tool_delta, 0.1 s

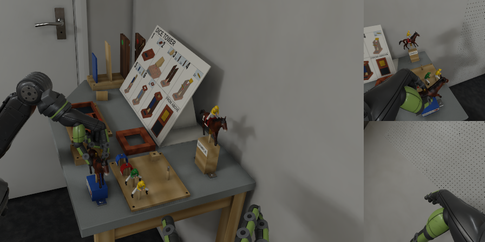R 71 345 330, 8 -14 99, 93 -34 -12, 96, tips 15 -12 123, 21 106 124, 4 106 125, -13 107 122, -28 104 102. L -161 549 700, 24 88 -41, -90 4 -44, 6, tips 20 -33 124, 16 -63 125, 7 -45 62, -10 -43 56, -22 -42 51. Camera 655, 5 51 86, 100 -10 0

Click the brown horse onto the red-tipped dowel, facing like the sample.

R499501502500500500500 L491503519497499499494t500465482i507536482m500500500r499501500l500500500
